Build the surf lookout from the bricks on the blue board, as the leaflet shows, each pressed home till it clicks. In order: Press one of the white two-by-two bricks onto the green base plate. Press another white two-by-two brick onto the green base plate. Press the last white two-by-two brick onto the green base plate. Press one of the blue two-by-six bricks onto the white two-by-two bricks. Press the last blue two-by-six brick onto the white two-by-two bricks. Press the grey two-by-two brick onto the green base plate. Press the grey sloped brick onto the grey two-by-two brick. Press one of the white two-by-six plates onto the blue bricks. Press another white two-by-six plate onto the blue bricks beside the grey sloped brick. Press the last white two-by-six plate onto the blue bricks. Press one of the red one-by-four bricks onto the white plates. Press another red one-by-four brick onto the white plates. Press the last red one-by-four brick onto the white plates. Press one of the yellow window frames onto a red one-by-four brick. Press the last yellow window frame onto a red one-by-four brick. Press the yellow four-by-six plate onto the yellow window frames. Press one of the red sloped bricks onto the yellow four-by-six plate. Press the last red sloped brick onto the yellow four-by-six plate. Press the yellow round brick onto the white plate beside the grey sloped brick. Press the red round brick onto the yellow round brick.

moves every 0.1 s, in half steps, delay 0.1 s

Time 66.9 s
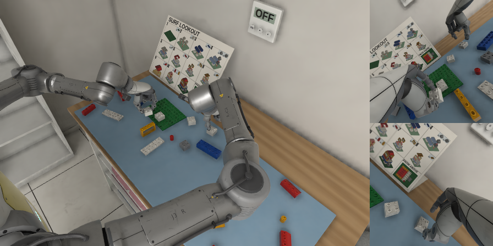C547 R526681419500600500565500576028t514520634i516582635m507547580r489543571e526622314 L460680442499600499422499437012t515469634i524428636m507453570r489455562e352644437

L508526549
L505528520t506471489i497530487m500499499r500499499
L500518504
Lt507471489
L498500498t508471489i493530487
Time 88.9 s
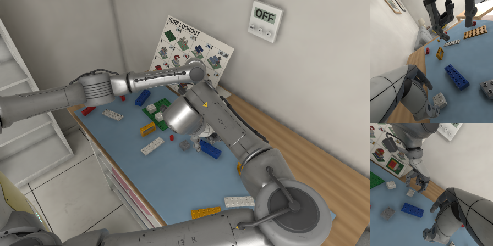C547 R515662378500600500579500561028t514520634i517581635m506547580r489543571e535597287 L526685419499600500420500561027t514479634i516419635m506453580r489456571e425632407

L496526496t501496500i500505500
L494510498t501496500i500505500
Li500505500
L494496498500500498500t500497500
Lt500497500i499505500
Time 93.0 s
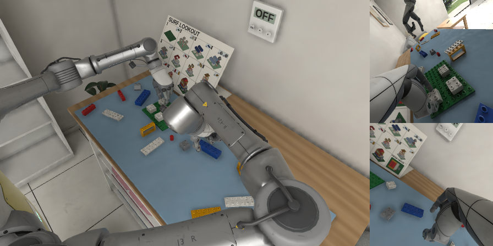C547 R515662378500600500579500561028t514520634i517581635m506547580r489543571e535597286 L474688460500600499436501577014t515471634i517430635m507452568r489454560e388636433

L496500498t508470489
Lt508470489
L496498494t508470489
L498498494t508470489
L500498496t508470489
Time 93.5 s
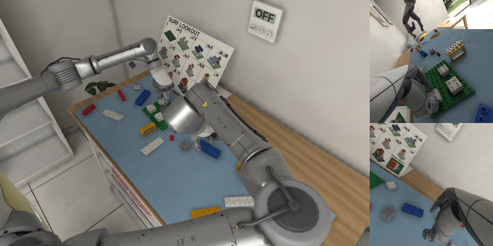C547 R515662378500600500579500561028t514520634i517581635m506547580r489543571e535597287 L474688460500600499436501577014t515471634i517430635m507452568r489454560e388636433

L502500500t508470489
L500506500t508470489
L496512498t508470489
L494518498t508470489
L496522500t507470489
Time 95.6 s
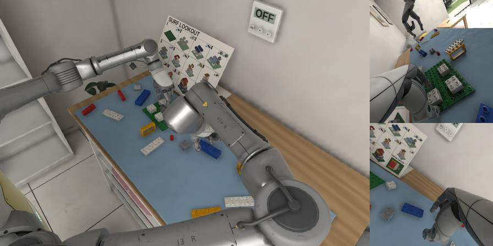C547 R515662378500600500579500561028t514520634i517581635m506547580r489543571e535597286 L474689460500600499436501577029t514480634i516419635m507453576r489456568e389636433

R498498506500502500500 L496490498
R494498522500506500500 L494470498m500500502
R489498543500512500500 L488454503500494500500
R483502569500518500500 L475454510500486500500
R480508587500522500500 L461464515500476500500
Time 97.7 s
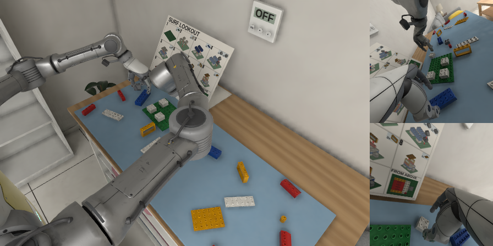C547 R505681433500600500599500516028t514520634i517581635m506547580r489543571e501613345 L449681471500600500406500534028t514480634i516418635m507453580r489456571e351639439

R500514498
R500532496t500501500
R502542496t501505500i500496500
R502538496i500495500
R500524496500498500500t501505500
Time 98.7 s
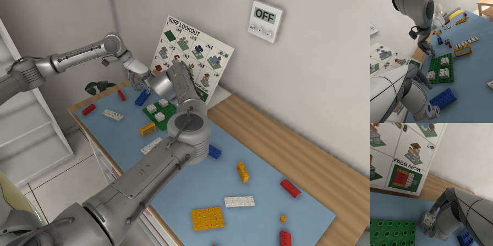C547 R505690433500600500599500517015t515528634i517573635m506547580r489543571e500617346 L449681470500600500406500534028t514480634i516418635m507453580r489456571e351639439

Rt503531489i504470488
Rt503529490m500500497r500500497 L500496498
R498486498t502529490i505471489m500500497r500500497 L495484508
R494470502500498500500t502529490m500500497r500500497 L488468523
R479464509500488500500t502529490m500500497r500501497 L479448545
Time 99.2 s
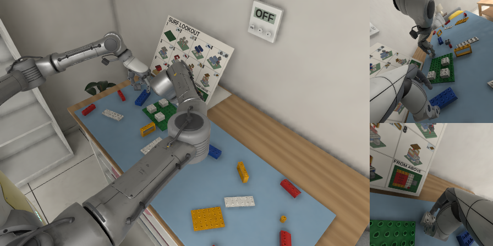C547 R505687434500600500598500518013t515530634i516571635m507547574r489543566e500616346 L448679473500600500406500534028t514480634i516418635m507453580r489456571e351637439

R464468519500478500500t502530489m500500497r500501497 L469436562
R452480527500472500500t502530489m500500497r500501497 L467432572
R446490532502468500500t502530489m500500497r500501497e481508513 L467438574
R443494534502464500500t502529489m500501497 L472456560
R443496536500464502500t502529489r500501498 L479472543
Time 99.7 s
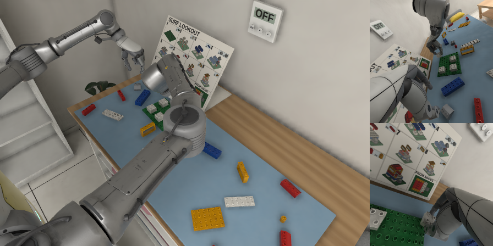C547 R493683441501600500591500542013t515530634i516571635m507547569r489545561e496614348 L440664491501600499406501534028t514480634i516418635m507453580r489456571e356627442

R448498532500468500500t502529489r500502499 L488484521
R456502525502474500500t502529489m500501499
R471508514502484500500t502529489
R488516503502492502500t502529490
R498516498t501529490
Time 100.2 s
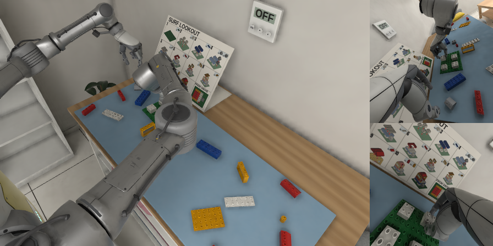C547 R483685448500600499581500559014t515530634i516571635m507549568r489547560e492616351 L439663494500600500406500534028t514480634i516418635m507453580r489456571e358625442

Rt501529489
Rt501529489
Rt501529489
Rt501529489
Rt501529489
Rt501529489
R502498494t501529489
Rt501529489 L500496496
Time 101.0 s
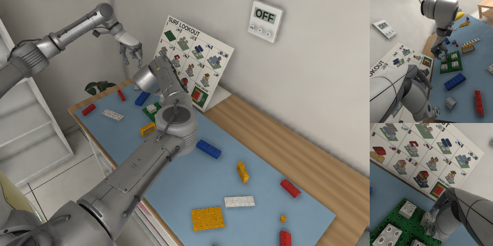C547 R484686448500600500581500559014t515530634i516571635m507549568r489547560e492616351 L439663494500600500406500534028t514480634i516418635m507453580r489456571e358625442

R502498494t501529489
Rt501529489
Rt501529490
Rt501529490
R498500498500498498500t501529489
R498502498500496498500t500529489
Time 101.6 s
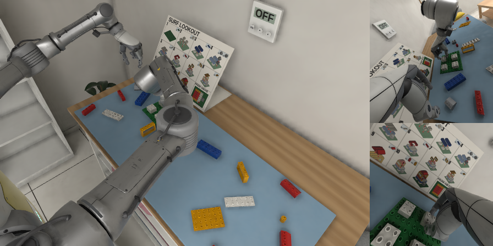C547 R484686447500600500581500559014t515530634i516571635m507549568r489547560e493617351 L439663494500600500406500534028t514480634i516418635m507453580r489456571e358625442

R498504498500496500500t500529489
R500504496t500529489
R498502496t500529489
Rt500529489
Rt500529490
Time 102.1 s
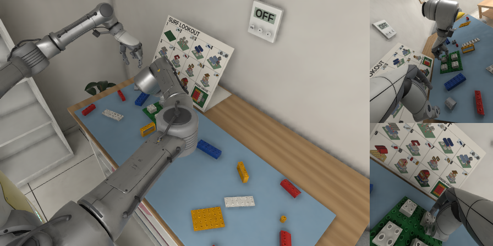C547 R484687447500600500579500561014t515530634i516571635m507549568r489547560e493617351 L439663494500600500406500534028t514480634i516418635m507453580r489456571e358625442

R500498494t500529490
Rt500529490
R504498498t500529489
R502498500t500529489
R500500500t500529489
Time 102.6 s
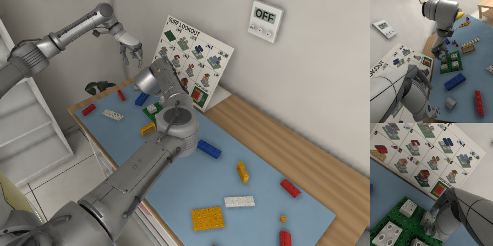C547 R484687447500600500579500561014t515530634i516571635m507549568r489547560e493617351 L439663494500600500406500534028t514480634i516418635m507453580r489456571e358625442

R498504498t500529489
R498510496t500529489
R498516496t500529490
R498520496t500528490
R498518496t500528490
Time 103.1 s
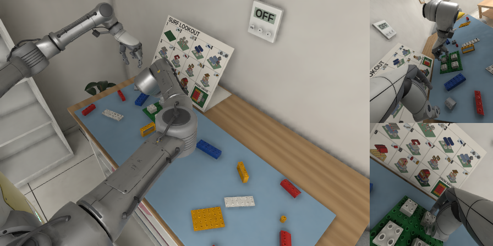C547 R484689447500600500580500561013t515530633i516572635m507549568r489547560e492618351 L439662494500600500406500534028t514480634i516418635m507453580r489456571e358625442

Rt500528490
Rt499528490
Rt499528490
Rt502523492i504477492
R500508496t500509498i501491498
R500500496t500499500i499500500
R500498496i500501500
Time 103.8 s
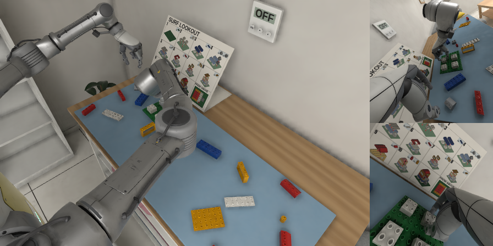C547 R484689447500600500579500561015t515529634i516573635m507549568r489547560e492618351 L439663494500600500406500534028t514480634i516418635m507453580r489456571e359625442

hold
Rt500500499i500501500
Rt500498500i500502500 L500496496
Rt499492500i500507500m500499504r500499503
Rt498492501i500508500m500498507r500497507
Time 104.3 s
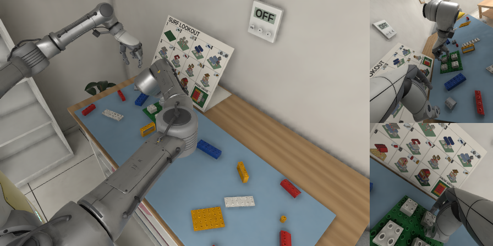C547 R484689447500600500579500561021t515526633i516577635m507548568r489547561e493618350 L439663494500600500406500534028t514480634i516418635m507453580r489456571e359625442

Ri500505500m500498508r500497507
R500496496i500501500m500500507r500498506 L500498494
R505486490500498500500m500500505r500499504 L506504478
R514476479t500501500r500500503 L515514459e486518495
R529470456500496500500m500500502 L525532438e480528495
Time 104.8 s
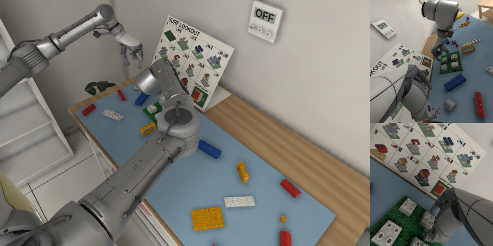C547 R485687446500600500579500561028t513520634i516581635m507547579r489543570e495616349 L441664491500600500406500534028t514480634i516418635m507453580r489456571e356626442

R545470433500492500500 L534548422500498500500
R560470416500490500500e588488426 L536560416
R567472407500488502500 L534562420
R569476403498488502500 L524554440
R569480403498488502500 L515540463
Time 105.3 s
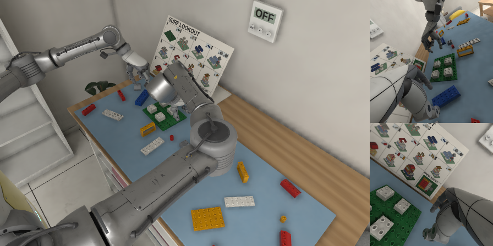C547 R500680426501600501573499568027t514520634i516581635m507547580r489544571e517611329 L449678472499600500406499533028t514480634i516418635m507453580r489456571e351637439

R569488403498490500500 L505520484
R569496403498488500500 L501508492
R567506405498488502500
R563510410498490502500
R549512429500492502500
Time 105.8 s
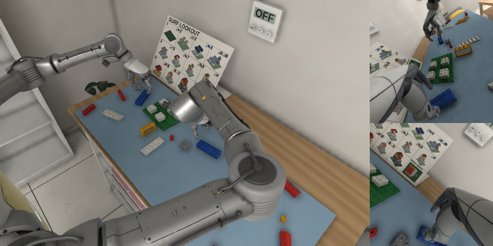C547 R517679402501600500566499575027t514520634i516581635m507547580r489544571e532608303 L450681470500600500406500533028t514480634i516418635m507453580r489456571e351639439

R534510450
R516508473498498500500
hold
hold
hold
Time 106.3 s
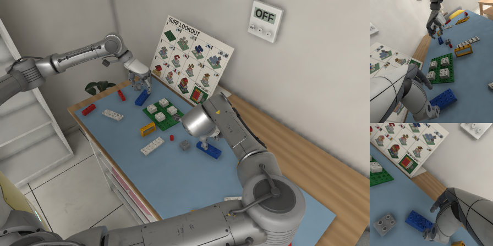C547 R521681395500600500564500577027t514520634i516581635m507547580r489544571e534608296 L450682470500600500406500533028t514480634i516418635m507453580r489456571e351639439

hold
hold
hold
R498498500
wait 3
L500516498
L498536500t500499500i500501500
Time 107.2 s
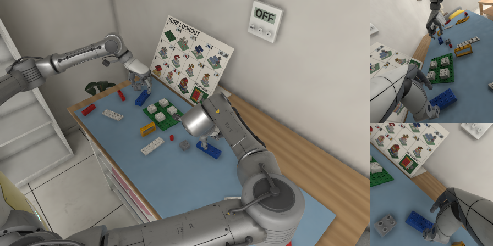C547 R521681396500600500564500576027t514520634i516581635m507547580r489544571e534608296 L450682470500600500406500533028t514480634i516418635m507453580r489456571e351639439

L498544498t501496500i500505500
L498538498t501493501
L500522498t501497500i500504500
Lt501497500i500504500
Lt501496500i500504500
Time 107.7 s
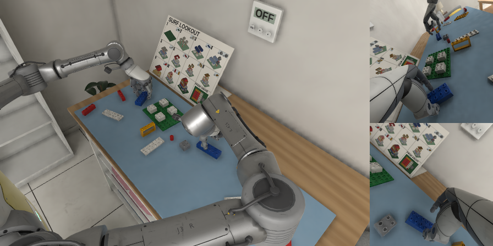C547 R521681396500600500564500576027t514520634i516581635m507547580r489544571e534608296 L450691471500600500406500533021t514475634i517423635m507453580r489456571e352643437

Lt501497500i500504500
Lt501497500i500504500
Lt500501500i500502500
Lt501490498i501510498m500500499r500500499
Lt502478494i503521493m500500496r500500497
Lt503469489i504529489
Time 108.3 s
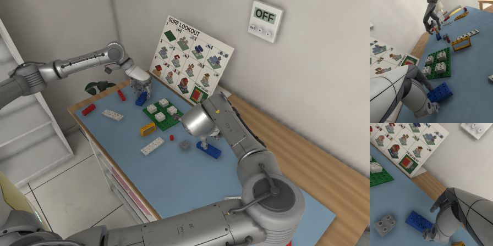C547 R521681396500600500564500576027t514520634i516581635m507547580r489544571e534608296 L450691470500600500406500533015t515472634i517428635m507453579r489456570e352643437

L498494498t503471490m500500497r500500497
L498476496t503470489i505529489m500500497r500500497
L500458494500498500500t503470489m500500497r500500497
L507454486500488500500t503470489m500500497r500500497
L514460479500478500500t503471489m500500497r500499497
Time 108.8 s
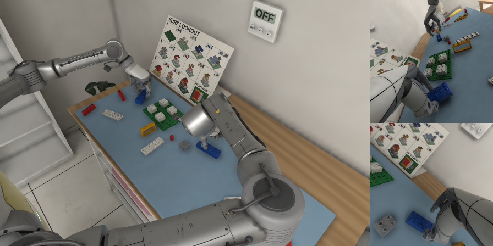C547 R521681396500600500564500576027t514520634i516581635m507547580r489544571e534608296 L450685470500600500405500532013t515470634i519429635m507453574r489456565e350641438

L518464469500468500500t503471489m500500497r500499497
L521466463500464500500t503471490m500500497r500499497
L523474462500462498500t503471490i502530488m500500497r500499498
L523480462500460498500t503471490m500499498
L523488462500460500500t504471489m500499498r500499499
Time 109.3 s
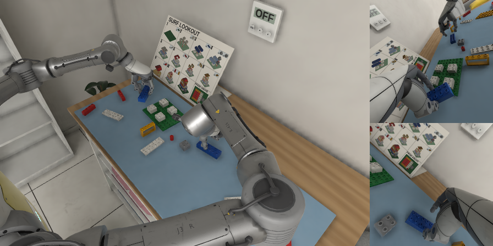C547 R521681396500600500564500576027t514520634i516581635m507547580r489544571e534608296 L455677462500600500400500502011t515469634i530431635m507453569r489454561e347641438

L523494462500460500500t505471489i488528487
L523498462500460500500
L523498462500460500500
L523498462502460500500t508470489i505528489
L523500462502460500500t507469489
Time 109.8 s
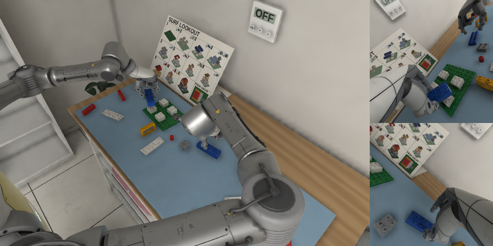C547 R521681396500600500564500576027t514520634i516581635m507547580r489544571e534608296 L461676453500600500406500467014t515470634i516429635m507452567r489454560e352647436

L523500462500460500500t508470489
L521500463500464500500t507470489i501529488
L518502469500470500500t508470489
L514508477500478500500t508470489
L507520486502486500500t508470489i505528489
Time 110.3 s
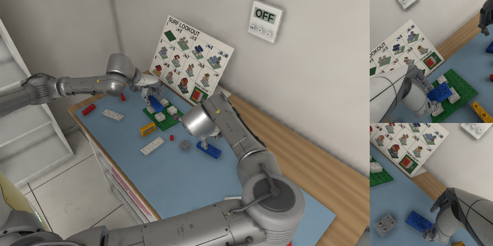C547 R521681396500600500564500576027t514520634i516581635m507547580r489544571e534608296 L466677444500600500421500439014t515470634i516429635m507452567r489454560e361653433

L500528494t508470489e504512494
L498520498t508470489
Lt508470489
L498500498t508470489
Lt507470489
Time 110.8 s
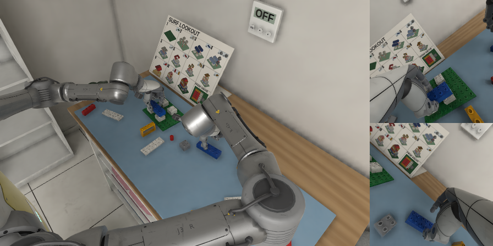C547 R521681396500600500564500576027t514520634i516581635m507547580r489544571e534608296 L467682443500600500424501436013t515470634i516429635m507452567r489454560e361655432

Lt507470489
Lt507470489
L498498500
L498498502
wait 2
L498498498
hold
L498500498500502500500
L496504500500504502500
L494506500
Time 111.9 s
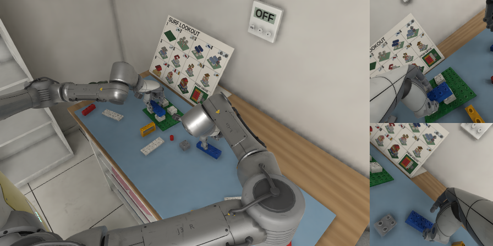C547 R521681396500600500564500576027t514520634i516581635m507547580r489544571e534608296 L467682444500600500423500436013t515470634i516429635m507452567r489454560e361655432

L496506498500502500500
L496504498
hold
hold
L498498498
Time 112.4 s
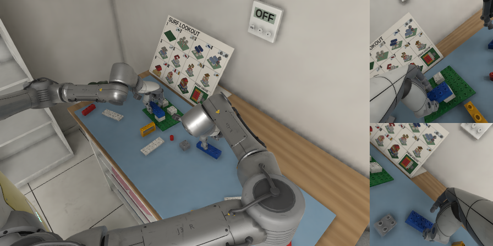C547 R521681396500600500564500576027t514520634i516581635m507547580r489544571e534608296 L466683444500600500422500437013t515470634i516429635m507452567r489454560e360656432

L500498496
L502498498
L502498500
L500498502
L498502502
L496510500
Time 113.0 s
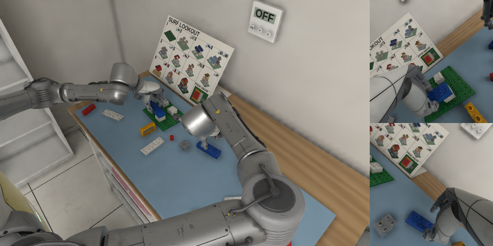C547 R521681396500600500564500576027t514520634i516581635m507547580r489544571e534608296 L467683444500600500422500437013t515470634i516429635m507452567r489454560e360656432

L496516498
L496524498
L498528498
Lt503471490i505530489
Lt503471490
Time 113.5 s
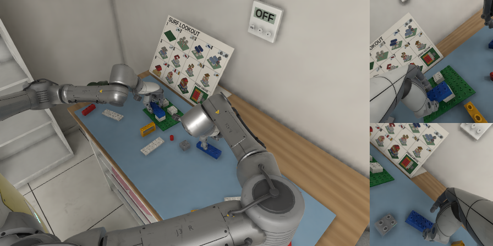C547 R521681395501600500564500576027t514520634i516581635m507547580r489544571e534608296 L467685444501600501422501437013t515469634i516428635m507452567r489454560e360657431

Lt503471490
L496520498t503471490
L496514498t501485496i502515496
L498504498t500501500i500501500
L500500500i500499500
hold
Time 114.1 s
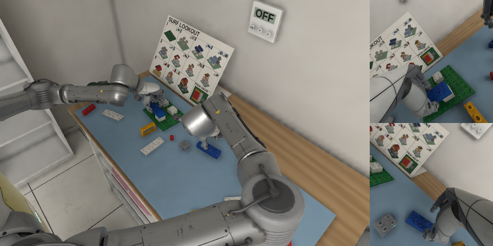C547 R521681396500600500564500576027t514520634i516581635m507547580r489544571e534608296 L467685444500600500422500437016t515472634i516427635m507452567r489454560e361656431

L498496498t500499500
Lt500500499i500499500
Lt499504500i500496500m500500501r500500501
Lt498509500i500491500m500501506r500502505
Lm500502508r500501506
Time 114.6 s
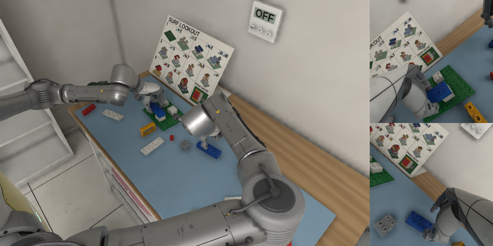C547 R521681396500600500564500576027t514520634i516581635m507547580r489544571e534608296 L467685444500600500422500437023t514476634i516422635m507452569r489454562e360656431

Lt499504500i500497500m500502508r500501506
Lm500500506r500501506
Lm500499504
Lm500499503r500501503
L498494498
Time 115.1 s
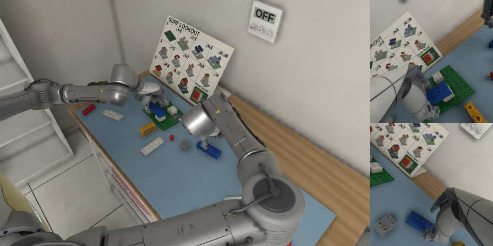C547 R521681396500600500564500576027t514520634i516581635m507547580r489544571e534608296 L467685444500600500422500437028t514480634i516419635m507453579r489456570e360656431

Lt500497500i500503500r500500501
Lt501496500i501505500
Li500505500
Lt500496500i500504500
Li500504500
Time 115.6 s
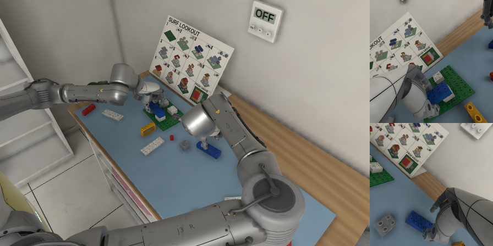C547 R521681396500600500564500576027t514520634i516581635m507547580r489544571e534608296 L467684444500600500422500437022t514476634i516424635m507453580r489456571e360656431

Lt500497500i500504500
Lt501497500i500504500
Lt501497500i500505500
Lt501497500i500502500
Lt500496500i501505499
Lt501484496i502516495m500500497r500500497
Lt502474491i504527490
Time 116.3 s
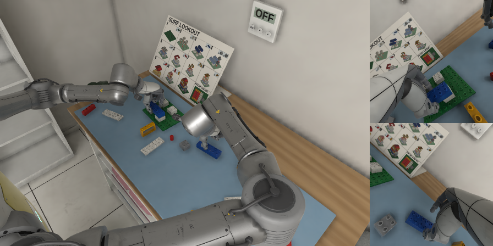C547 R521681396500600500564500576027t514520634i516581635m507547580r489544571e534608296 L467684444500600500422500437015t515472634i517428635m507453579r489456571e360656432

Lt503470489i505529488m500500496r500500497
Lt503470489i505530488m500500497r500500497
Lt503471490m500500497r500500497
Lt503471490m500500497r500500497
Lt504471489i491528487m500500497r500499497
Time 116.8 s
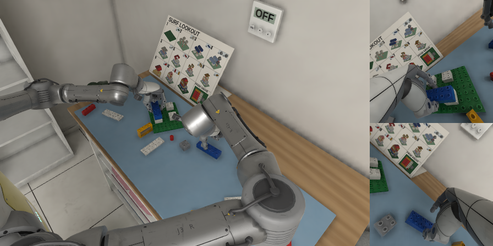C547 R521681396500600500564500576027t514520634i516581635m507547580r489544571e534608296 L467684444500600500422500437011t515470634i533433635m507453574r489456565e360656431

hold
Lt506470489m500500497r500499497
Li505528490m500500497r500499497
hold
L498506498i505528489m500499498r500499499
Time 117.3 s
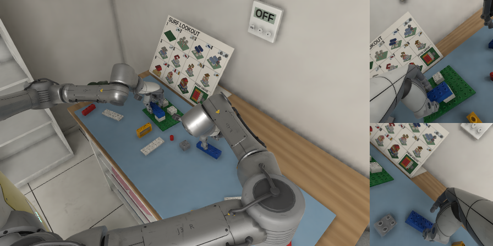C547 R521681396500600500564500576027t514520634i516581635m507547580r489544571e534608296 L467684444500600500422500437014t515471634i516430635m507453569r489455561e360656431

L498514498500500502500
L498522498
L498528498
L498528498t503470489i505529488r500499499
Lt503470489
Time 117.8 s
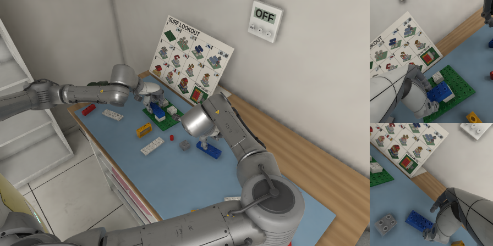C547 R521681395501600500564500576027t514520634i516581635m507547580r489544571e534608296 L467686444499600501422500437014t515471634i519430635m507452568r489454560e361657431

Lt503471490
Lt503471490i495529488
Lt504470490
R500504500 L498512498t503480494i496523491
R498522500 L498502502t501495499i508507498
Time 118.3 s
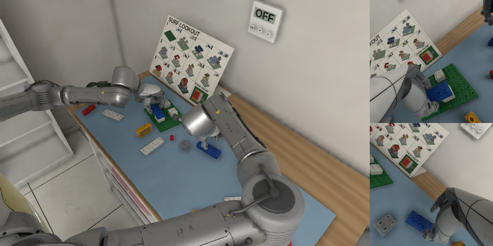C547 R521682395500600500564500576027t514520634i516581635m507547580r489544571e534609296 L467687444499600500422499437014t515471634i518430635m507452568r489453560e361657431

R498538500502500502500t500502500i500499500 L496496502t500501500i510501500
R498542500t501505500i500495500 L498496500i506500500
R498534498i500492500
R498516498t501504500i500496500 Lt500500499i502499500
Rt501504500i500496500 Lt499505500i499493501m500501504r500502504
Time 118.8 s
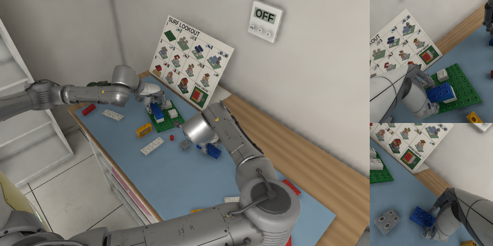C547 R521690396499600500564500576020t514525634i516575635m507547580r489544571e534613297 L467686444499600500422499437017t515473634i528429636m507452568r489453560e361657431

R498498498i500497500 Lt499506500
Rt500503499i500496499 Li496493500m500501505r500502504
Rt501514497i502486497m500500498r500500498 Lt499503500i495495499m500500505r500501505
Rt502525492i503476492m500500496r500500497 Li494496499m499500506r500501506
Rt503529490i504472490r500500497 Li493498500m499500505r500501505
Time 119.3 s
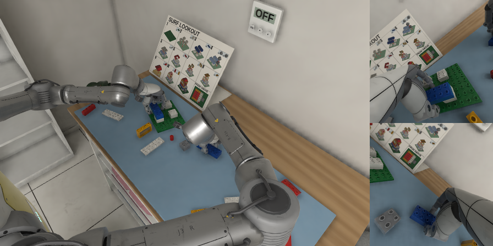C547 R521690396499600501564500576014t515529634i517572635m507547578r489544569e534614297 L467686444499600500422499437027t514479634i522419635m507453576r489456568e361657431

R498494500t502528490m500500497r500500497 L498492498i495500500m500500504r500500503
R494484506t503529490i505471490m500500497r500500497 L498472500i497501500m500500502r500500502
R485474517500502500500t502529490m500500497r500500497 L493454508500502500500i498500500
R469470540500508498500t502529490i505471489m500500497r500501497 L482446527500510500500i499500500
R451470561500512498500t502529490i505472489m500500497r500501497 L470454548500518500500
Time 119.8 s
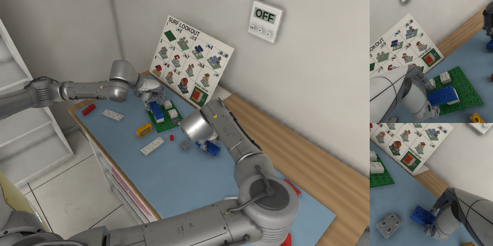C547 R518686400500600501566500575013t515530634i516571635m507547573r489544564e532612301 L465679446499600500420499440028t514480634i516419636m507453580r489456571e360653433

R440470580498514500500t502529489m500500497r500501497 L459470569498526498500
R433470587498516500500t502529489m500500497r500501497 L452488583498530498500
R431472589500516498500t502529489m500501498 L447500590500532500500
R432476587502516498500t502529490m500501498r500501499 L445506592500534500500
R431482589502516498500t502529490m500501499 L445510594500536498500
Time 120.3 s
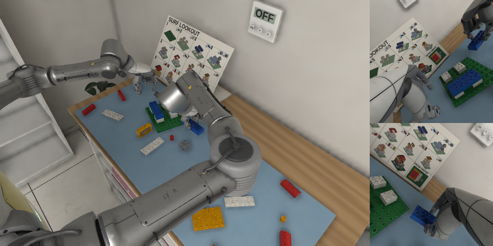C547 R502680422500600500576500565013t515530634i516571635m507548569r489546560e519611327 L454676467499600500407499463028t514480634i516419636m507453580r489456571e347643437

R431490589500518500500t502529490m500501499 L445512594500536498500
R431498589500518500500t502529490 L447512590500534498500
R433502587502516498500t502529490e393520589 L454512581500530498500
R440504578502514498500t502529490 L468516556502522500500
R451506563502512498500t502529490 L480514531502512500500
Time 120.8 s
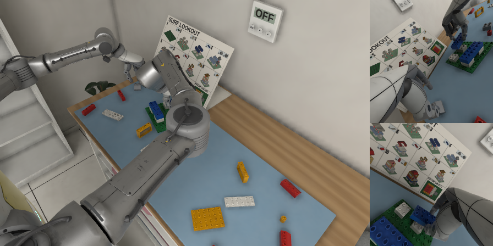C547 R485679445499600499585501553014t515530634i516571635m507549568r489546560e494613350 L442681490500600499400500490028t514480634i516419636m507453580r489456571e345638439

R469508540504508498500t502529490 L491506511502506500500
R485510519504504498500t502529490
Rt502529490
Rt502529490
Rt501529490
